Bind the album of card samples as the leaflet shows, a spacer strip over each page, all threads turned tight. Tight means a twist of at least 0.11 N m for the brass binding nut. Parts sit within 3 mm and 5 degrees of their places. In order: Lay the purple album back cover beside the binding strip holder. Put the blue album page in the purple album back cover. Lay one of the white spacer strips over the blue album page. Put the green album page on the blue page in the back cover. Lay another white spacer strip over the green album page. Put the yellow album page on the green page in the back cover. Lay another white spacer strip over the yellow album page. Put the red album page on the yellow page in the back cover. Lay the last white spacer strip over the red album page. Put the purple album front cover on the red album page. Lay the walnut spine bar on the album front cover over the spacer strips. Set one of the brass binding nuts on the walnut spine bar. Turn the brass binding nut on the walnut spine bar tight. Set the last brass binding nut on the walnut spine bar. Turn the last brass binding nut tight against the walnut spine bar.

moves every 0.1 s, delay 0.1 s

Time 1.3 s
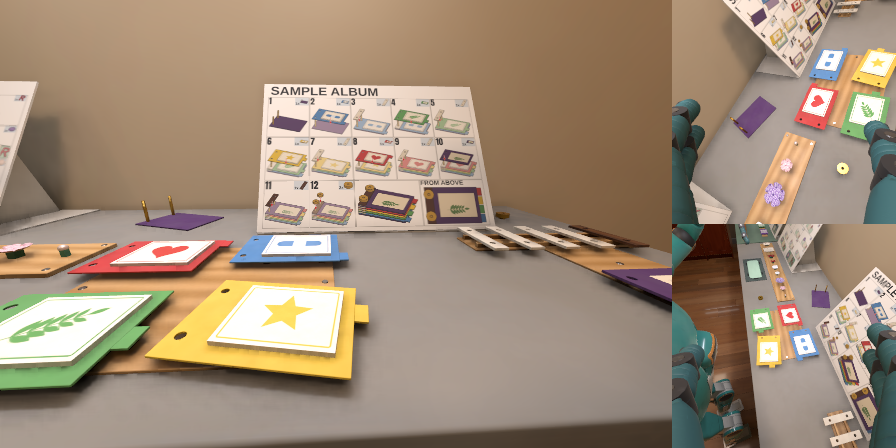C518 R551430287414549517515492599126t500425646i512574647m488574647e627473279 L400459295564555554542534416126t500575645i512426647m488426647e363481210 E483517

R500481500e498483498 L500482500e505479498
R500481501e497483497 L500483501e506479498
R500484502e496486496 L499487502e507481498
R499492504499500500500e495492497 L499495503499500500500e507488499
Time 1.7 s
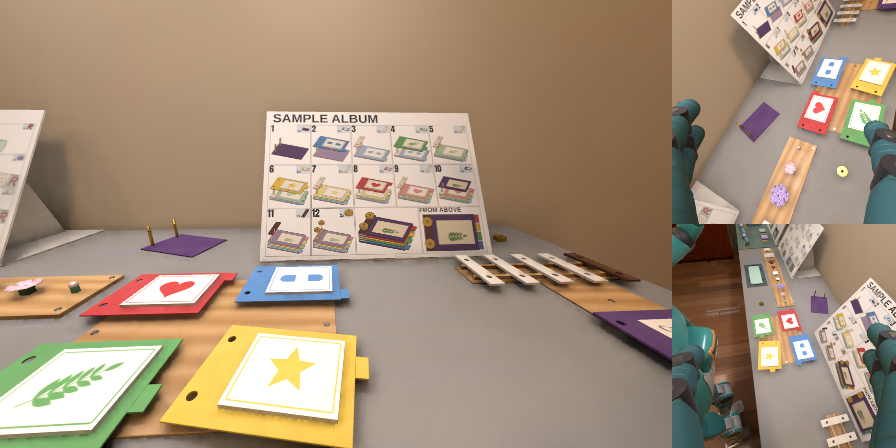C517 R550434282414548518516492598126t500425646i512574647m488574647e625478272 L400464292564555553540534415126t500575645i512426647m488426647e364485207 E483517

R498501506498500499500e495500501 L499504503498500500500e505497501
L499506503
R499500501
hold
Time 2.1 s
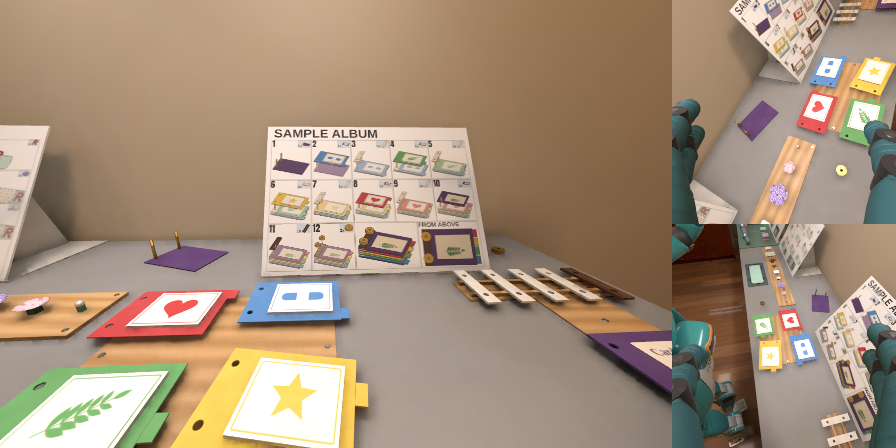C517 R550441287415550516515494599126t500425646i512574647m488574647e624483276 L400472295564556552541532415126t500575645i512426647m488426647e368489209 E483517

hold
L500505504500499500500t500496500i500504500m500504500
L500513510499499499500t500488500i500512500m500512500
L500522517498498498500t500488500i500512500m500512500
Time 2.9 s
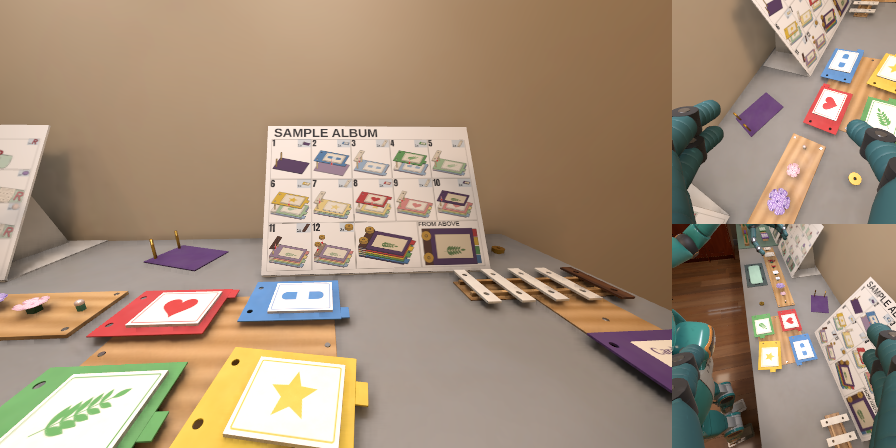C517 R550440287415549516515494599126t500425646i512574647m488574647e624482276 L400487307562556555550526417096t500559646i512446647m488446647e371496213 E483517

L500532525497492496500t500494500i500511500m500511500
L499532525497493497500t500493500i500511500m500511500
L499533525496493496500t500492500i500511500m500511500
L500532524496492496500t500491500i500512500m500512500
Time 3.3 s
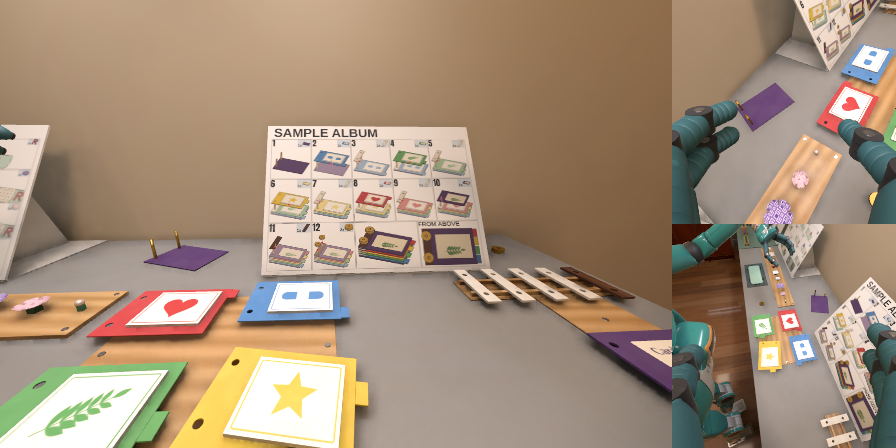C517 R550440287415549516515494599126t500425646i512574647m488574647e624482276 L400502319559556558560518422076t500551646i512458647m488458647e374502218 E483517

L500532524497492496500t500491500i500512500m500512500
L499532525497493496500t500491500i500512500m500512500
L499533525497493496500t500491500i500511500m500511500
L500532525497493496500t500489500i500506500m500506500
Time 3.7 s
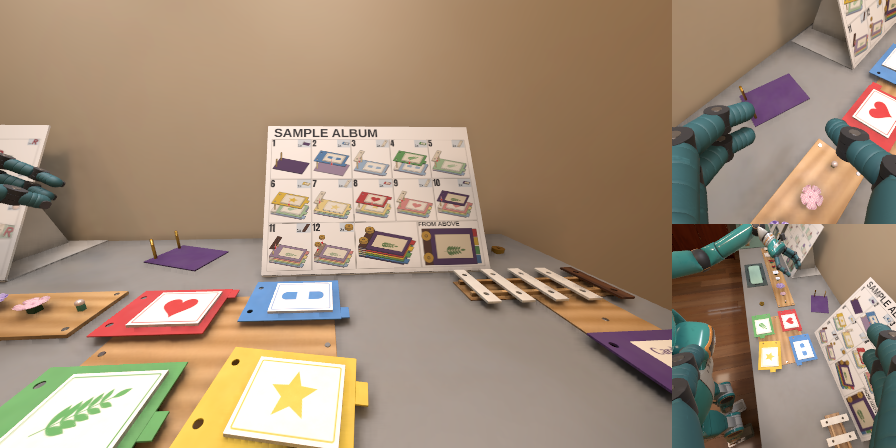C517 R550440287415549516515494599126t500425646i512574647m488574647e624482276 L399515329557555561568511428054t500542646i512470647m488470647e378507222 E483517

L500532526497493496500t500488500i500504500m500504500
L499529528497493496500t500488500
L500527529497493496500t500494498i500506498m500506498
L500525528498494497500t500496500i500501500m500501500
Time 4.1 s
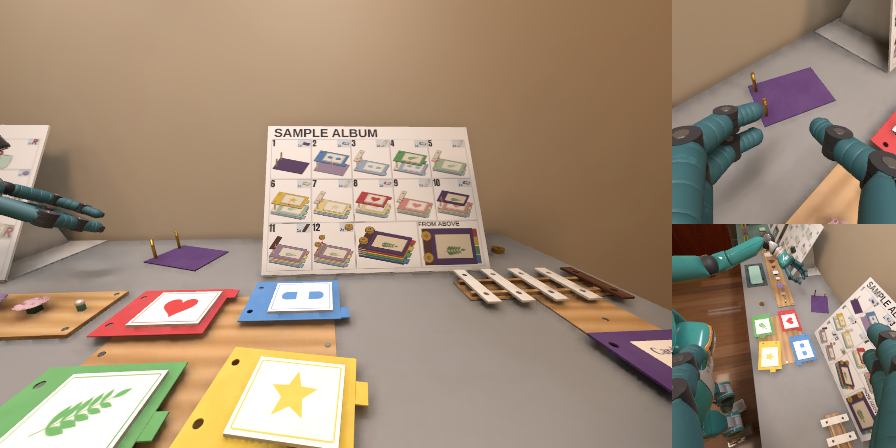C517 R550440287415549516515494599126t500425646i512574647m488574647e624482276 L399530342553554565576502436034t500527646i512476647m488476647e386511233 E483517

L500524523t500498500
L500518514500498500500
L500511506i500499500m500499500
hold
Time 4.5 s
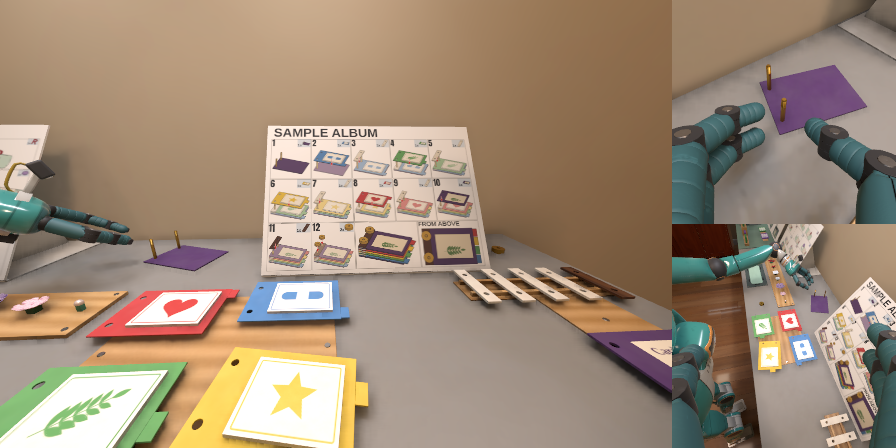C517 R550440287415549516515494599126t500425646i512574647m488574647e624482276 L399537349552554566579500438032t500525646i512477647m488477647e391511239 E483517

L499500500
hold
hold
L505505506499500499500t500495500i500504500m500504500
L511511511t500494500i500505500m500505500
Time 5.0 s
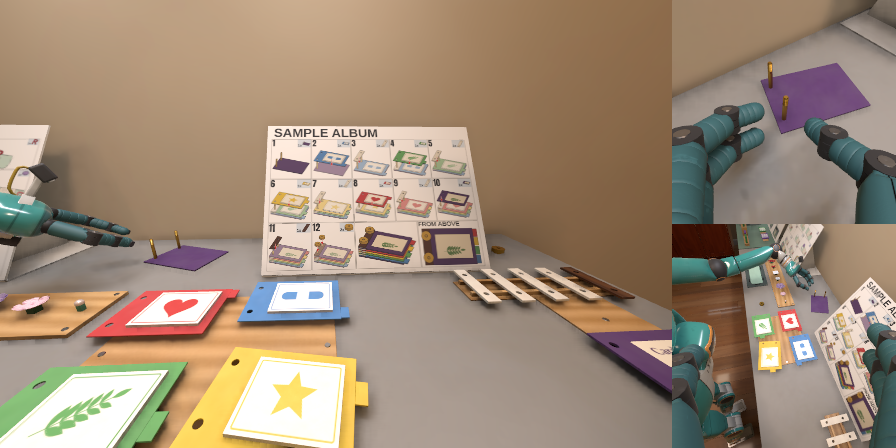C517 R550440287415549516515494599126t500425646i512574647m488574647e624482276 L399538349552554566579500438032t500525646i512476647m488476647e391512239 E483517

L514513514t500494500i500505500m500505500
L512513514t500494500i500505500m500505500
L509509511t500494500i500505500m500505500
L506507507t500494500i500505500m500505500
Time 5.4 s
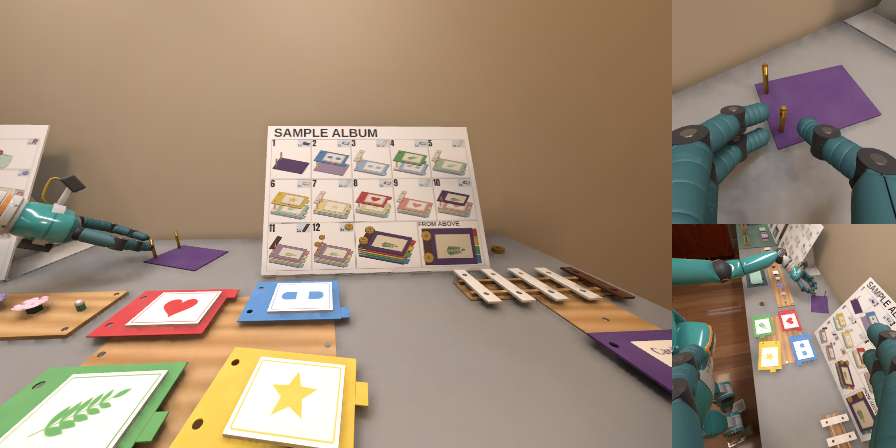C517 R550440287415549516515494599126t500425646i512574647m488574647e624482276 L404544355552555566579499438019t500518646i512482647m488482647e398511246 E483517

L503503504t500494500i500505500m500505500
Lt500494500i500505500m500505500
Lt500494500i500505500m500505500
Lt500494500i500505500m500505500
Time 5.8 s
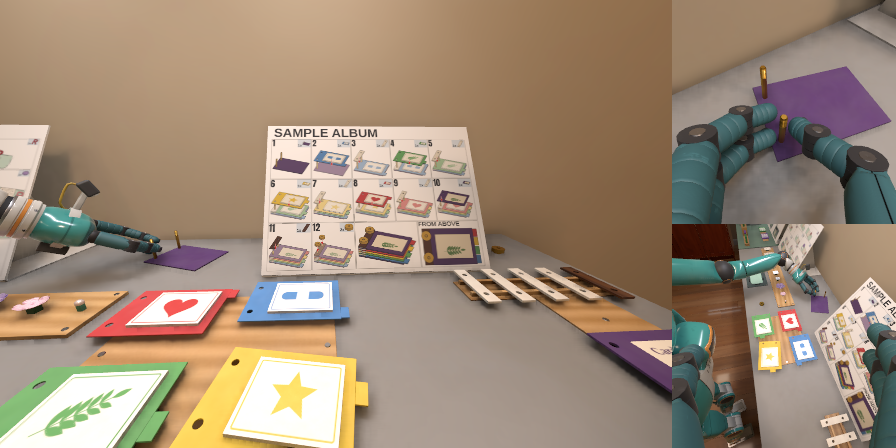C517 R550440287415549516515494599126t500425646i512574647m488574647e624482276 L405545357552555566579499438007t500511646i512487647m488487647e399511247 E483517

Li500505500m500505500
Lt500500499i500505500m500500499
Lt500496498i500502499m500503498
Lt500492496i500504498m500506497
Lt500488495i500505497m500509497
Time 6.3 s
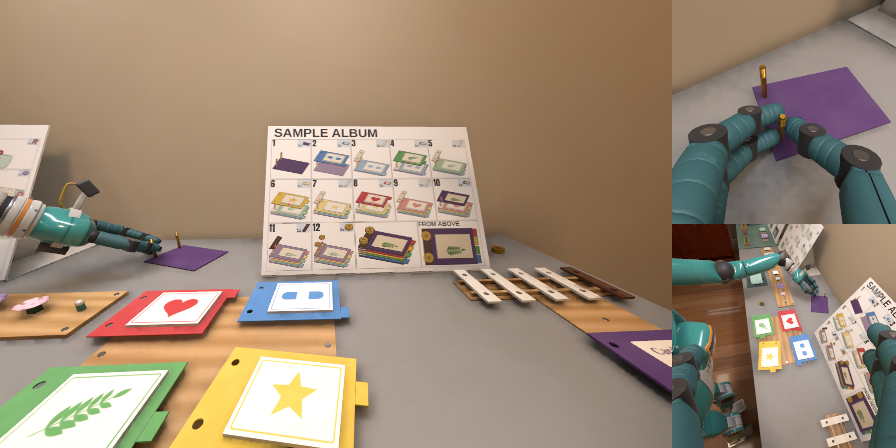C517 R550440287415549516515494599126t500425646i512574647m488574647e624482276 L405545357552555566579499438000t500508646i512492647m488489647e399511247 E483517

Lt500488495i500507497m500510497
hold
Lm500510496
hold
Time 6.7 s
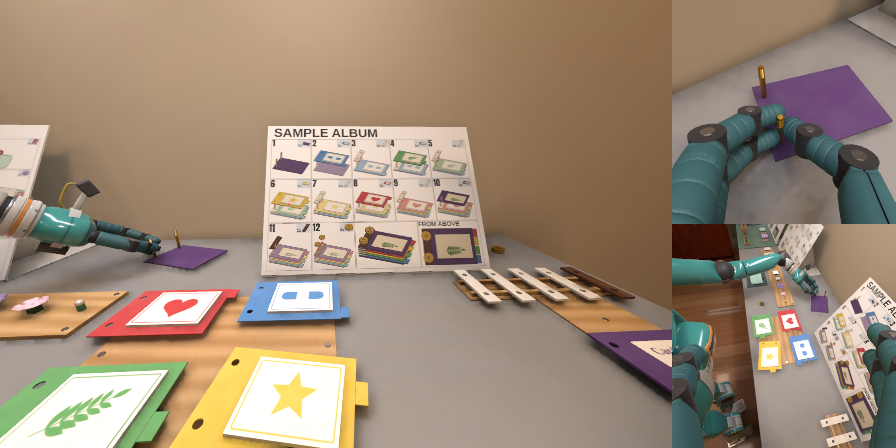C517 R550440287415549516515494599126t500425646i512574647m488574647e624482276 L405545357552555566579499438000t500506645i512493646m488490647e399511247 E483517

hold
L500495500
L500488500
L500479499500499500500
L500473497
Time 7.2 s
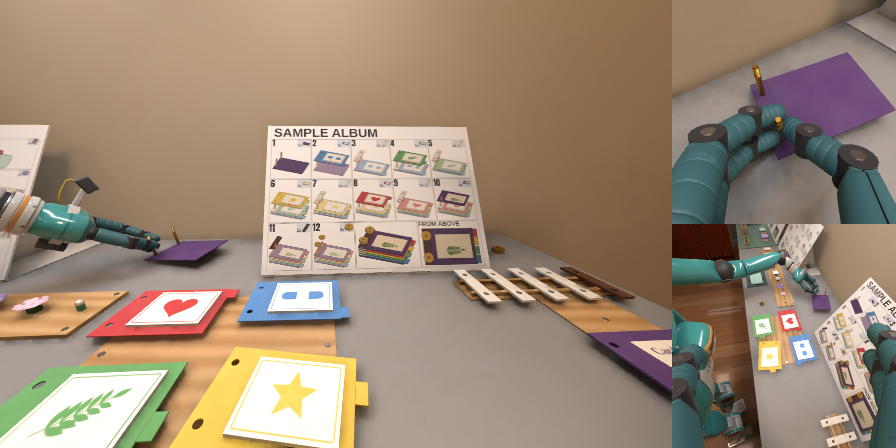C517 R550440287415549516515494599126t500425646i512574647m488574647e624482276 L406543357552555566579499438000t500506645i512493646m488490647e398510247 E483517

L503471490500498500500
L508471482500497500500e478505474
L512477471500496500500
L517484463500495500500
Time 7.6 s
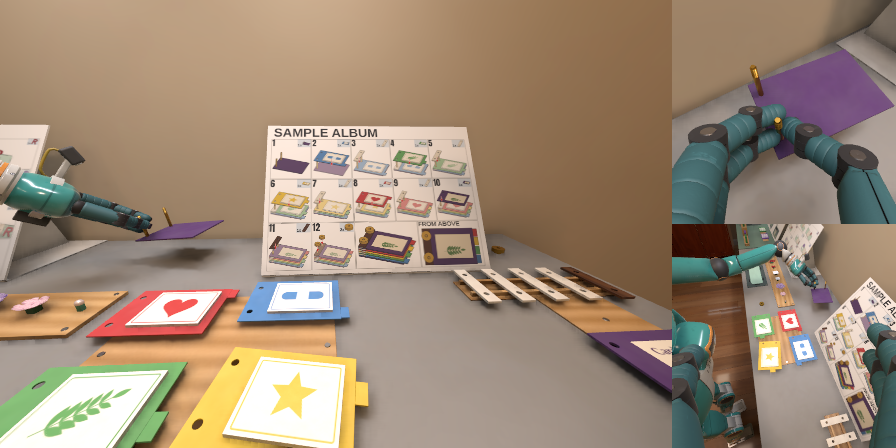C517 R550440287415549516515494599126t500425646i512574647m488574647e624482276 L407530352549555567581500441000t500506645i512493646m488490647e391510240 E483517

L519488459501495500500
L520491458501496500500
L520492458500497499500
L520492461500497499500
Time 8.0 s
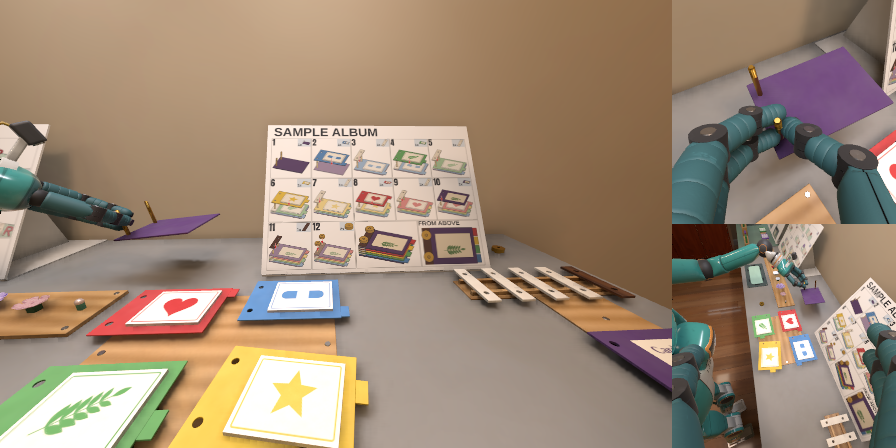C517 R550439287415549516515494599126t500425646i512574647m488574647e624482277 L415525335544555571585500447000t500505645i512493646m488490647e382515222 E483517

L515494470500498500500
L510497480500499500500
L505498491
L502499498
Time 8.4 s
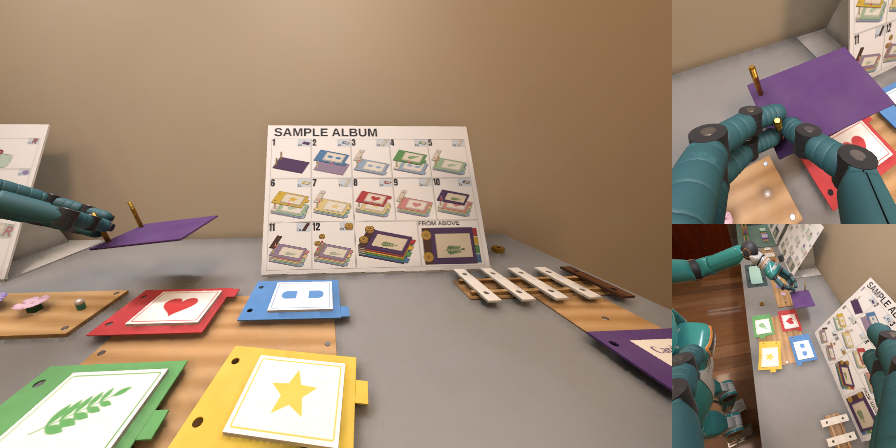C518 R552442289415549516515494599126t500425646i512574647m488574647e626485279 L423526324542555573587500450000t500505645i512494646m488490647e380519213 E483517

L500500500
hold
hold
B498496498
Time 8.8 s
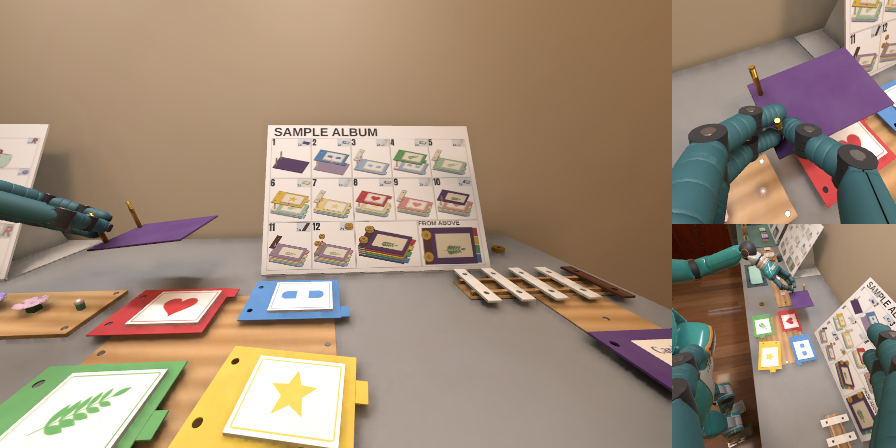C517 R550439287415549516515494599126t500425646i512574647m488574647e624482276 L422522320542555573587499450000t500505645i512494646m488490647e378516210 E483517

B494490494
B489483490
B485477487
B483472485
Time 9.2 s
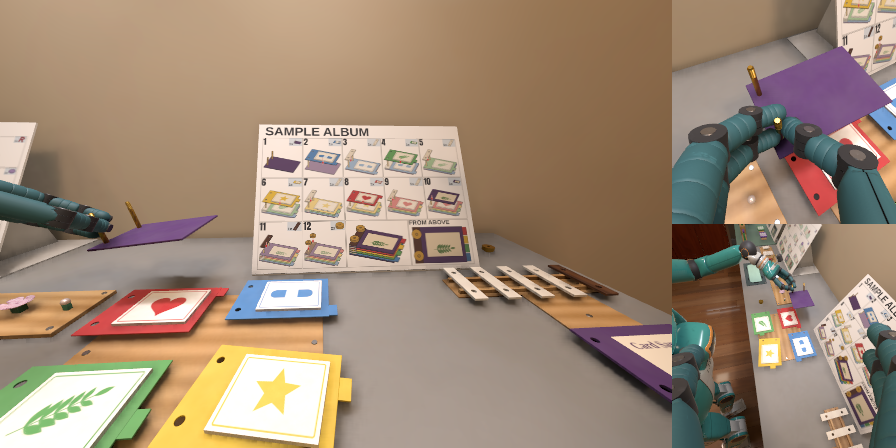C517 R555438283415550518517494598126t500425646i512574647m488574647e632480270 L428521318543555572586499449000t500505645i512494646m488490647e384515209 E483517

B481469483
B480467482
B480467482
B481470484
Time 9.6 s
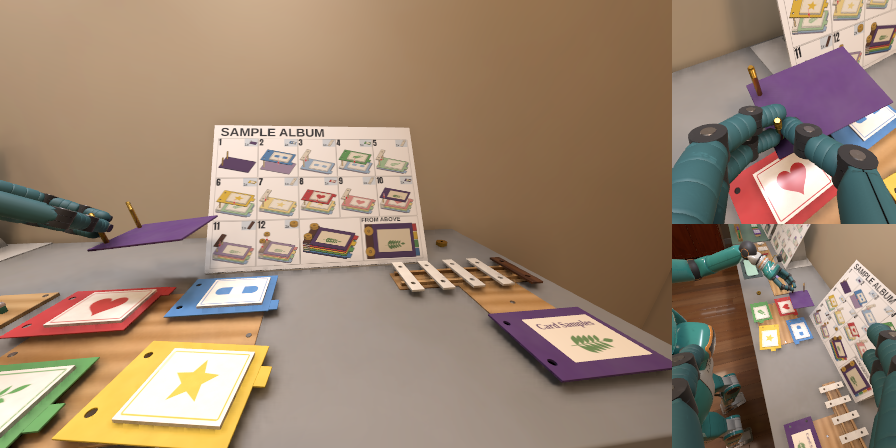C517 R556439284415550517516494598126t500425646i512574647m488574647e629481272 L428522319543555572586499449000t500505645i512494646m488490647e383516209 E483517

B483474485
R498500500 B486478488
B490484491
B495491495
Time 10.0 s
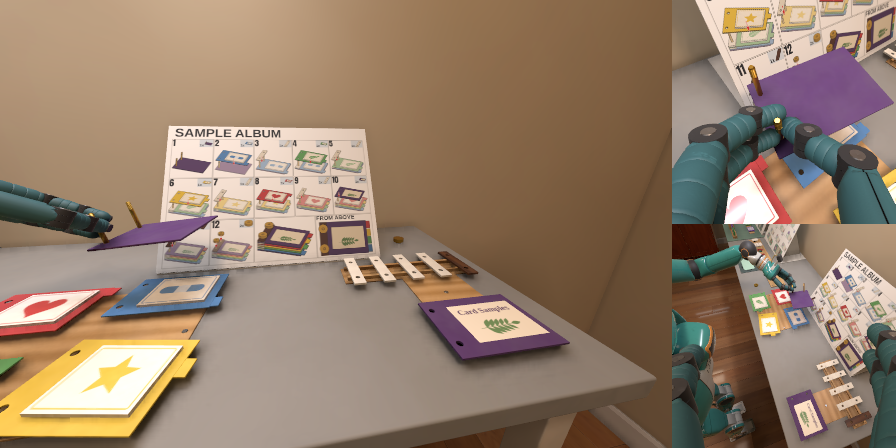C517 R556437284415549518517493598126t500425646i512574647m488574647e629479272 L428520320543555572586500449000t500505645i512494646m488490647e382514210 E483517

hold
hold
hold
hold
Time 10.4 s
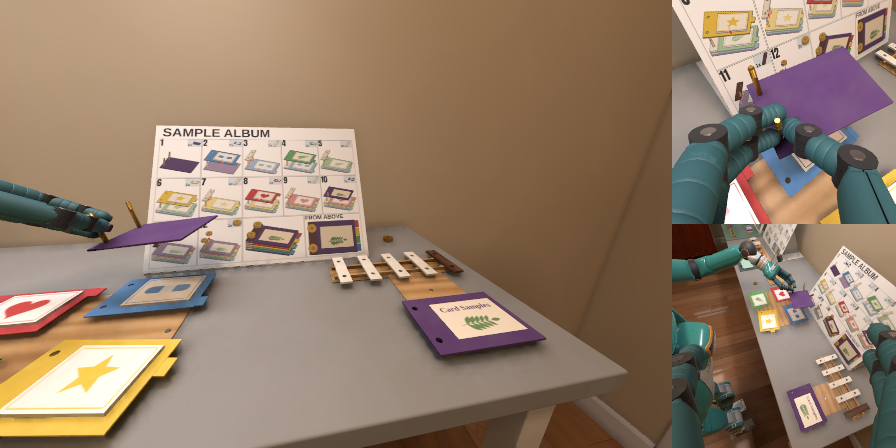C517 R555439285415549516515494599126t500425646i512574647m488574647e629481274 L426522318542555573587499450000t500505645i512494646m488490647e383516207 E483517

hold
hold
hold
hold
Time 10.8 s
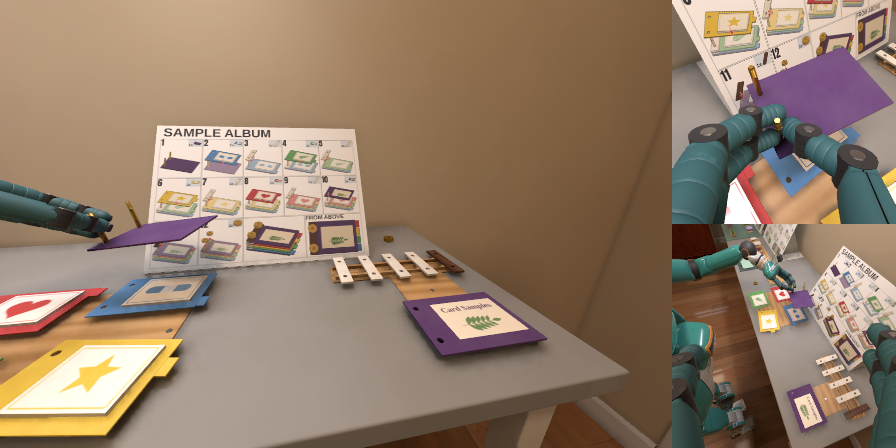C517 R555439284415549516515494599126t500425646i512574647m488574647e629481274 L427522318542555573587499450000t500505645i512494646m488490647e383516207 E483517

E513512
E534532
E552549
E553549
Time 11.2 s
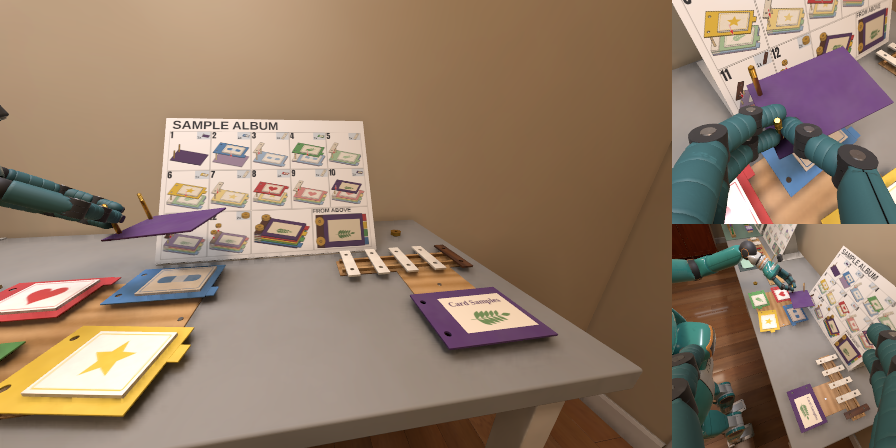C519 R552442287415549518517494598126t500425646i512574647m488574647e626484275 L424525323544555572586499448000t500505645i512494646m488490647e379519214 E486520

E536533
hold
hold
hold
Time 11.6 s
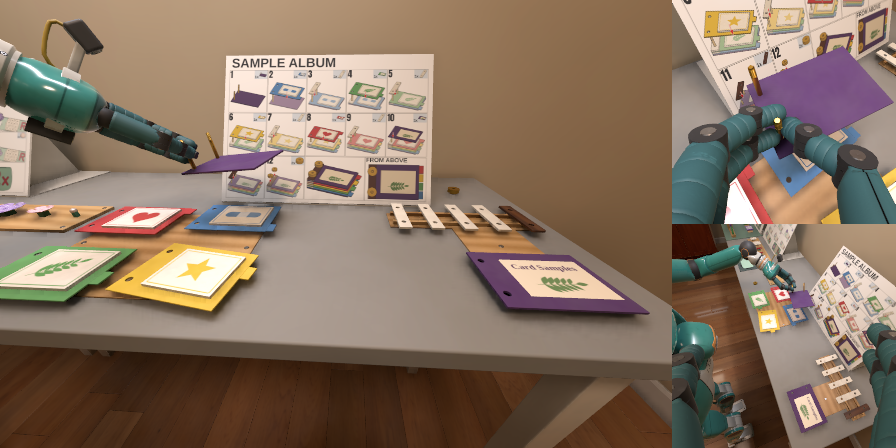C529 R564433276420549534536494593126t500425646i512574647m488574647e634476250 L446517336557555562574499433000t500505645i512494646m488490647e379511238 E497530

hold
hold
hold
L507505495
L516510489500499501500
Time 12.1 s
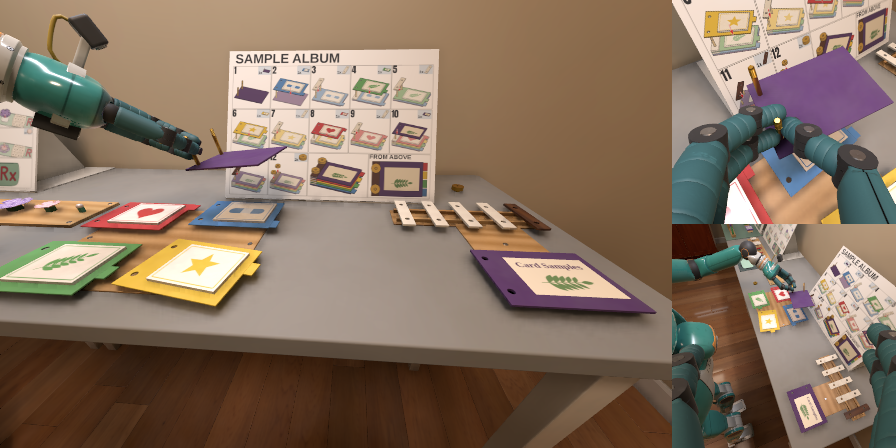C529 R565433275420549535537494593126t500425646i512574647m488574647e634476248 L447516337557555561573500432000t500505645i512493646m488490647e380510239 E497530

L527512481499498502500
L536510476499498503500
L542507472499497504500t500491496i500506497m500511496
L544503471499497504500
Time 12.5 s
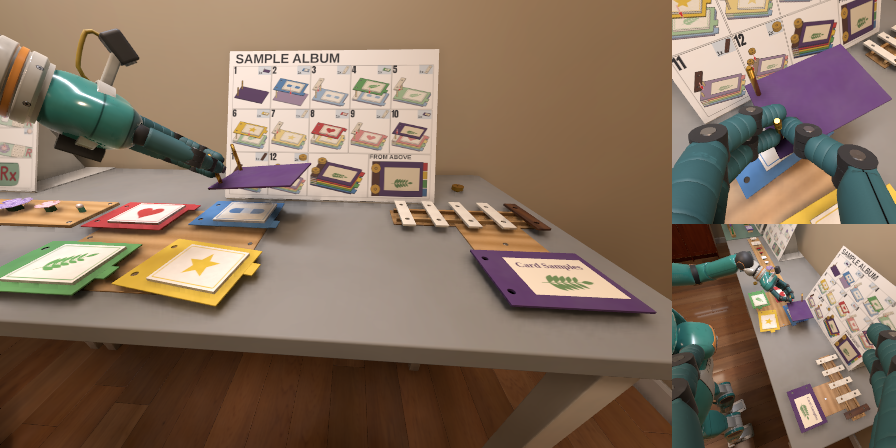C529 R565433275421549535537494593126t500425646i512574647m488574647e634476248 L463522326553558562575502434000t500505645i512494646m488490647e384517239 E497530

L544500471499497504500
L544499471498497504500
L544499471498497504500
L544500471499497504500
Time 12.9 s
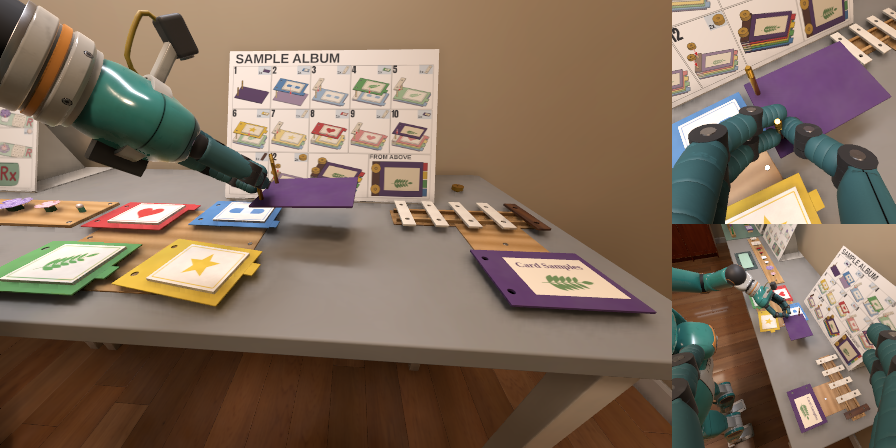C529 R565433275421549535537494593126t500425646i512574647m488574647e634476248 L480522315547562563578505437000t500506645i512494646m488490647e393522245 E497530

L541504473499497503500
L535508476499498503500
L525513483499499502500
L515517490
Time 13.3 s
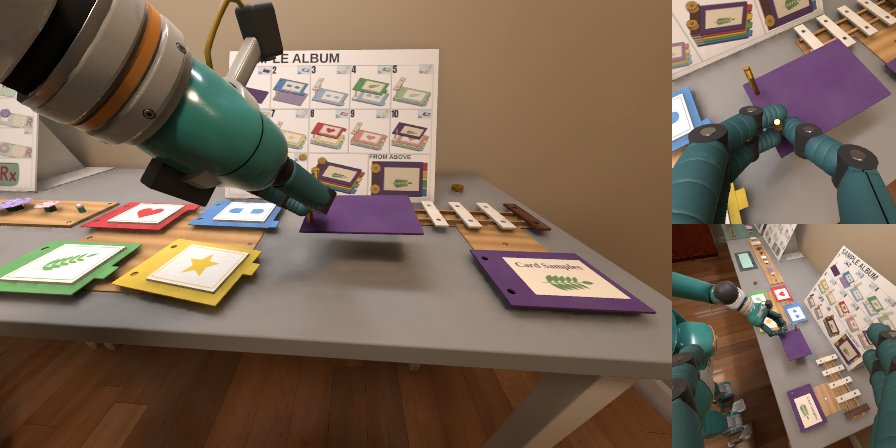C529 R565433275421549535537494593126t500425646i512574647m488574647e634476248 L496524303542565564580508440000t500506645i512494646m488490647e409528253 E497530

L506521495
L501519498e496505490
L500515500500500501500e495502493
L500510500e497502495
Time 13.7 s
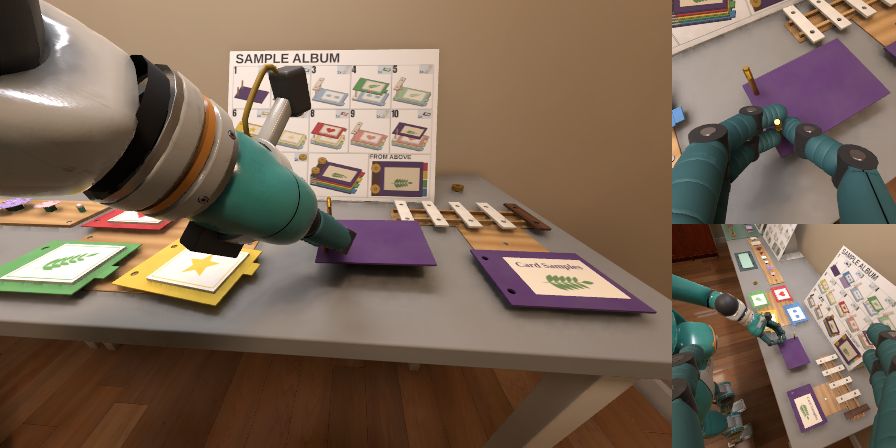C529 R565433275421549535537494593126t500425646i512574647m488574647e634476248 L499532302541565564580508440000t500506645i512494646m488491647e411531249 E497530

L500505500
hold
hold
hold
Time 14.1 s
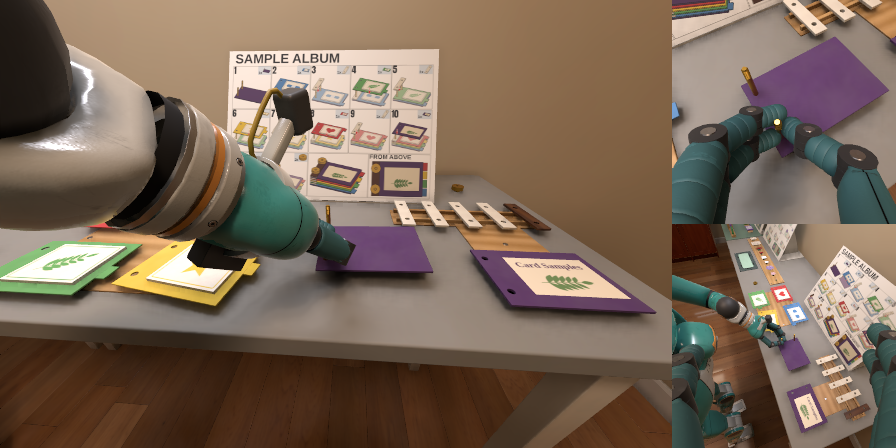C529 R565433275420549535537494593126t500425646i512574647m488574647e634476248 L499534302541565564580508440000t500506645i512494646m488491647e411532248 E497530

L500500500
L500502500499502501500
L500504500498504502500
L500505500498504502500
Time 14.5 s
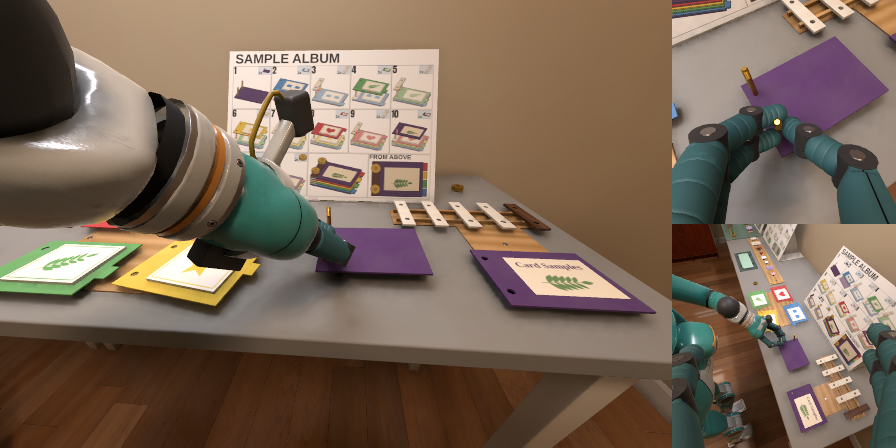C529 R565433275420549535537494593126t500425646i512574647m488574647e634476248 L499535302541566562578509439000t500506645i512494646m488491647e411532248 E497530

L499506500498504502500
L499505500498504501500
L500505501499503501500
L500506500
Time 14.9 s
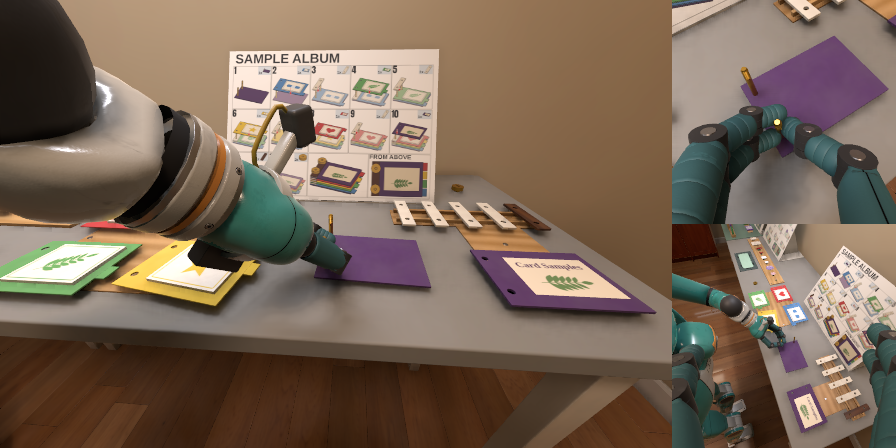C529 R565433275421549535537494593126t500425646i512574647m488574647e634476248 L499538302543569558574509433000t500506645i512494646m488491647e409530249 E497530

L500506500
L500505500
L500500500
L500499500
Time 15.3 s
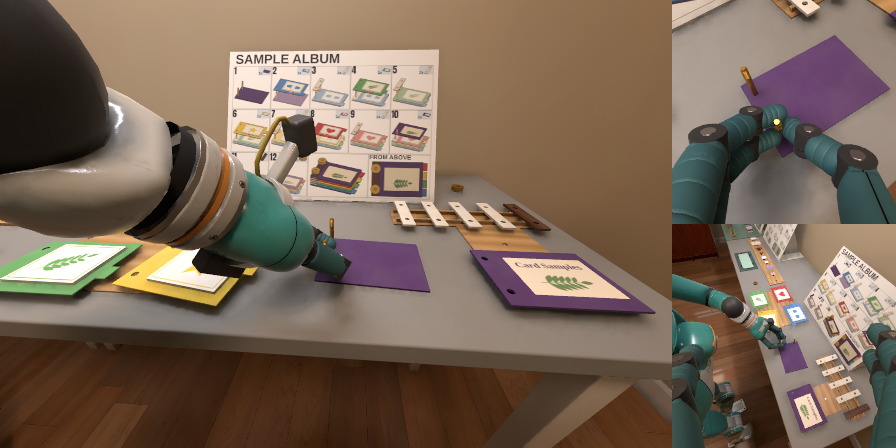C529 R565433275421549535537494593126t500425646i512574647m488574647e634476248 L499539302543569558574509433000t500505645i512494646m488491647e408531248 E497530

hold
hold
Li500504498m500511495
hold
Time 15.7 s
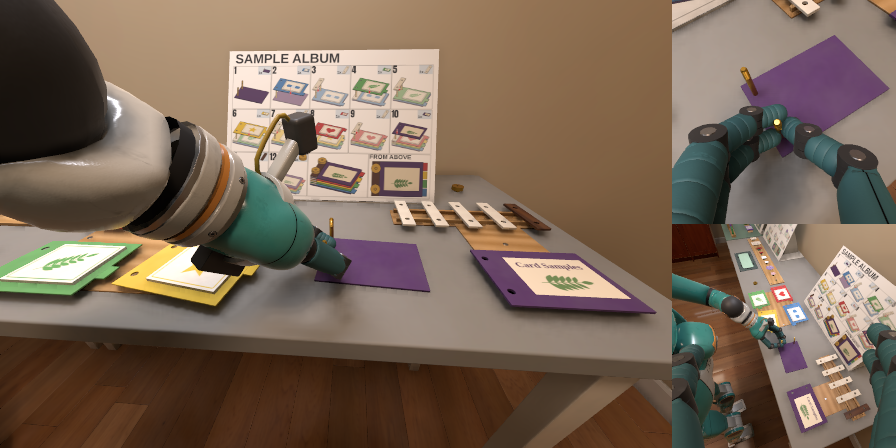C529 R565433275420549535537494593126t500425646i512574647m488574647e634476248 L499539302543569557574509433000t500506645i512494646m488491647e409531249 E497530

R499502501t500505500i500495500m500495500 Lt500494497i500503499m500508497
R497510505t500512500i500488500m500488500 Lt500498499i500501499m500502499
R494521511499502499500 L500499500t500501500i500499500m500499500
R490533517498505497500t500510499i500490499m500490499 Lt500502500i500498500m500498500
R487542522496507495500t500507500i500489500m500489500 L500498500t500503500i500497500m500497500
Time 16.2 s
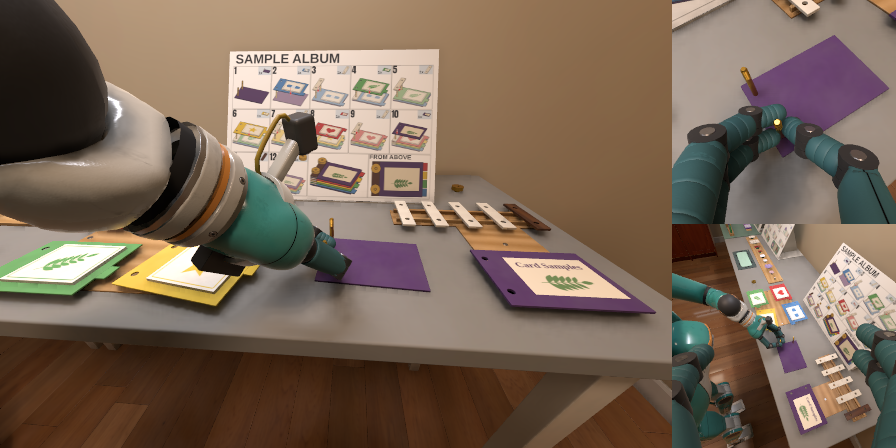C529 R563438278421550536538494592111t500435646i512563647m488563647e633479249 L499539302543570557574509433000t500507646i512493646m488490647e409531249 E497530

R486546524495510494500t500506500i500489500m500489500 L500492500t500505500i500495500m500496500
R486546523495512493500t500506500i500488500m500488500 L500485500t500514500i500486501m500487500
R485546523495514493500t500506500i500489500m500489500 L500476500t500521500i500479501m500481500
R485546523495514493500t500507500i500488500m500488500 L500469500t500524500i500477501m500477500
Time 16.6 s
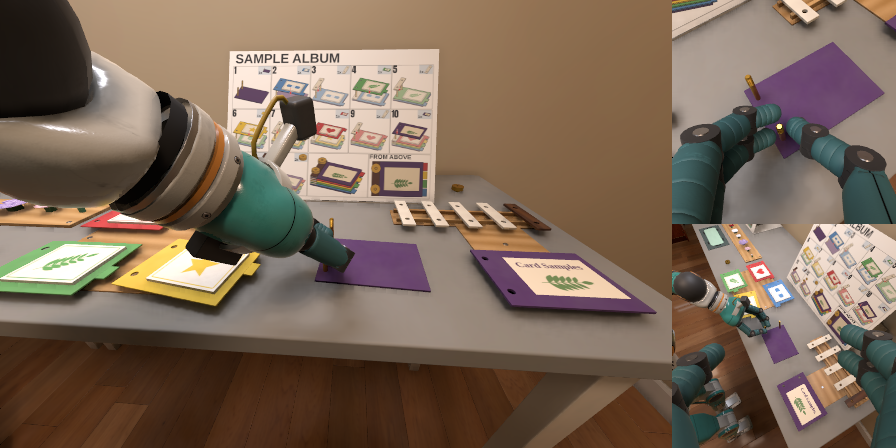C529 R557457288432559543550496586091t500443646i512551647m488551647e633487247 L499535302543569557574509433010t500513646i512488646m488484647e409530250 E497530

R485545523495514493500t500508500i500488500m500488500 L500466500500501501500t500527499i500473500m500473499e507484523
R485545524495515493500t500509500i500489500m500489500 L499467501501504503500t500528500i500471500m500472500e505479525
R485546524496515493500t500509500i500495500m500495500 L496474505503509509500t500528500i500471500m500473500e499474524
R485546524497515493500t500509500i500496500m500496500 L491482509505516515500t500518499i500480499e490470522
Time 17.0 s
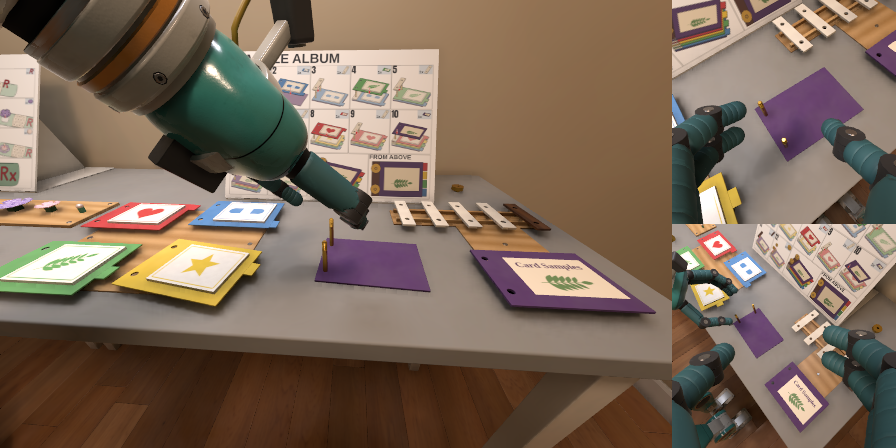C529 R551478299449569551568496574068t500452646i512537647m488537647e633486246 L498521302543570557572511432071t500544646i512457647m488455647e412523260 E497530

R485545524497515493500t500509500 L486489513508525522500t500511499m500491499e481464519
R485546525497515494500t500502500i500497500m500497500 L483496516510532527500e476460515
R485545525498515494500t500510498i500490498m500490498 L482498517510537529500
R485546524498516494500t500502500i500498500m500498500 L482499517509540530500
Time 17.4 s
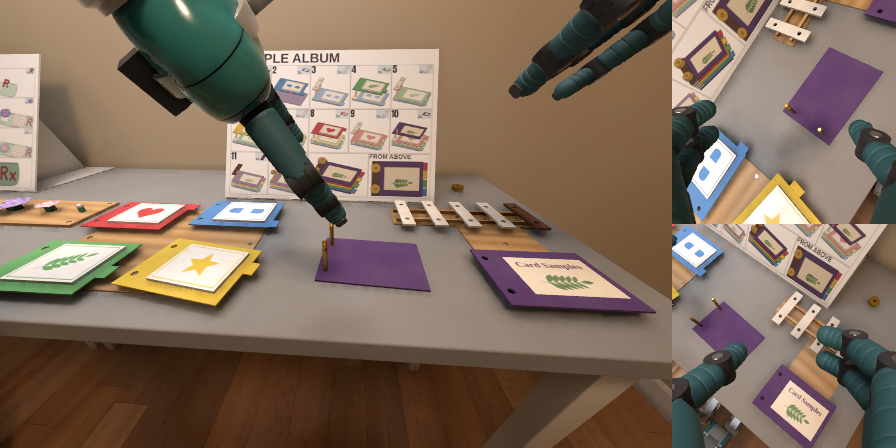C529 R545499310468576556582492557055t500462646i512534647m488534647e628487256 L493516307539576552537539415108t500563645i512438647m488438647e405508268 E497530

R484546525499516493500t500512498i500493499m500493499e464529529 L481499517509542529500
R483543527500515493500t500500501i500504501m500504501e461529527 L481499517508543527500
R480536531500515494500e460520527 L481499517507543526500
R479530536500514495500e462504529 L482499517506544525500
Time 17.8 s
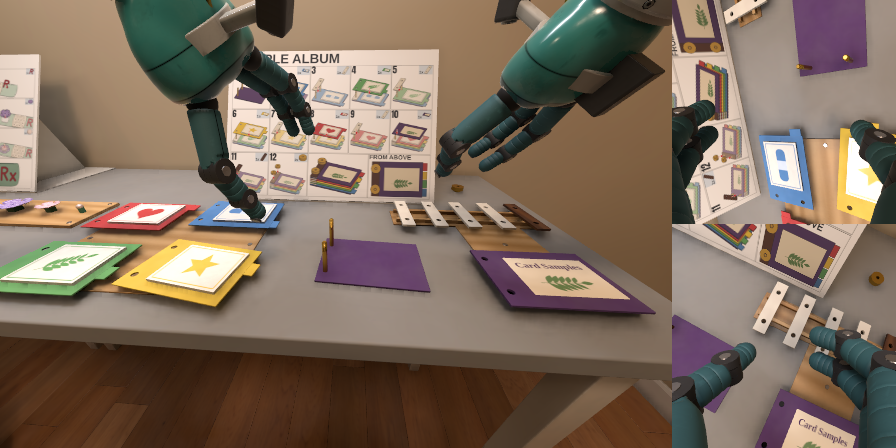C529 R537521323492580560593484534044t500469645i512529646m488529646e608501272 L483517315531587540454550426109t500564645i512438647m488437647e396488272 E497530

R479523537500510496500t500498500e466498524 L482498517505546523500
R482520533500506498500 L482500516504547522500
R488514520501503499500 L482500516504547521500
R496510508 L482500516502548520500
